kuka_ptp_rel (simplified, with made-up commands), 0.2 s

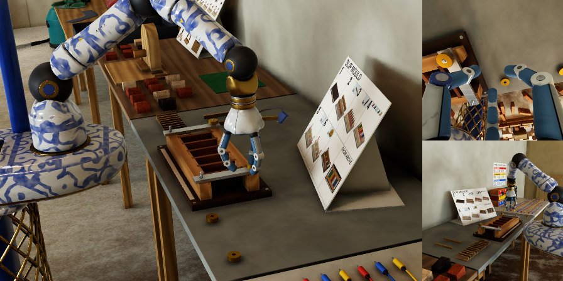R joints 2 49 -47 85 39 63 70, 511 -275 983, 0 0 -100, -61 -79 0, 44, tips 0 -30 147, 26 15 146, -26 14 146. Torso joints 594. Base. Camera 257 -1726 1638, 11 92 -37, 99 -15 -7

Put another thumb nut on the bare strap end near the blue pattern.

PTP_REL {A1 9.37, A2 1.79, A3 5.06, A4 -3.93, A5 -2.61, A6 -0.92, A7 -22.71}
GRIP(46.1)
